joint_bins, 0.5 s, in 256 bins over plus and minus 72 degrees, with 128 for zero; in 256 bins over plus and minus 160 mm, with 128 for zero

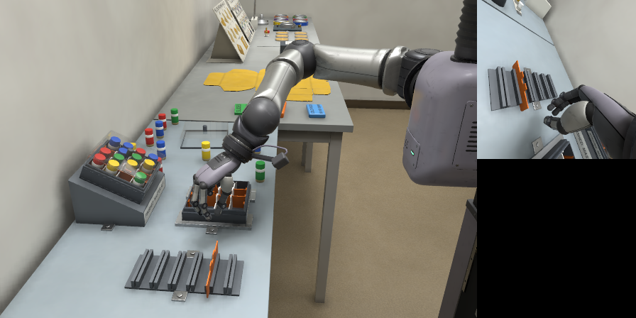R joints 91 34 81 114 -128 -58 60, 484 52 81, 6 2 -100, 85 53 7, 9, tips 13 28 104, 20 50 106, 6 50 105, -8 34 55. Torso joints 723. Base. Camera 367 752 533, 9 -90 -43, -100 -9 0

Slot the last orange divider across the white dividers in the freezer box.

119 100 134 117 115 89 168 28 128 128 128 128 128 128 128 128 128 128 128 128 128 128 128 128
